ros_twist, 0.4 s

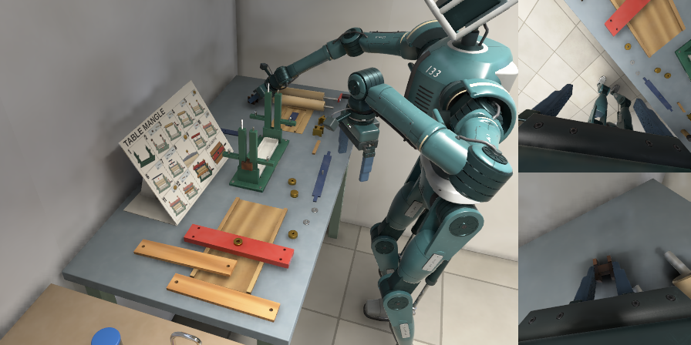R 645 -544 25, 59 -39 -71, -55 -84 0, 29. L 337 291 305, 1 0 -100, 34 -94 0, 110. Base. Camera 504 1197 952, 5 -79 -61, -100 -7 0

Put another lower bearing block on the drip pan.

right_twist: {linear: {x: -0.030, y: 0.059, z: 0.161}, angular: {x: 0.00, y: 0.00, z: 0.05}}
right_gripper: {position: 0.018}
left_twist: {linear: {x: 0.000, y: 0.000, z: 0.000}, angular: {x: 0.00, y: 0.00, z: 0.00}}
left_gripper: {position: 0.110}
cmd_vel: {linear: {x: 0.000, y: 0.000}, angular: {z: 0.000}}
